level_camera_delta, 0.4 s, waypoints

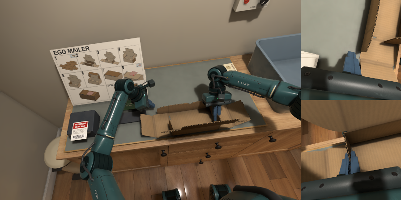R 250 672 308, 6 80 -59, -99 0 -11, 3. L -46 663 381, 46 88 7, 12 1 -99, 0. Base. Camera 718, -7 85 53, 100 8 0

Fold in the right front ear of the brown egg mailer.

R501505498497500499501 L531506479500504500501 B500500500
